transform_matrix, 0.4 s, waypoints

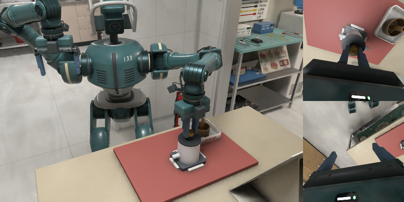R 379 -174 304, 0 0 -100, 0 100 0, 110. L 562 258 141, 0 0 -100, -45 89 0, 25. Base. Camera 1231 71 642, -87 8 -49, 9 100 -1
right matrix: -1.000 0.000 0.000 0.379 0.000 1.000 0.001 -0.174 0.000 0.001 -1.000 0.304; gripper: 0.110
left matrix: -0.891 -0.455 0.001 0.562 -0.455 0.891 -0.005 0.258 0.001 -0.005 -1.000 0.141; gripper: 0.025
base: 0.000 0.000 0.000

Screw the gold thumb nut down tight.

right matrix: -1.000 0.000 0.000 0.379 0.000 1.000 0.000 -0.174 0.000 0.000 -1.000 0.304
left matrix: -0.980 -0.198 -0.001 0.562 -0.198 0.980 -0.005 0.258 0.002 -0.005 -1.000 0.141; gripper: 0.000
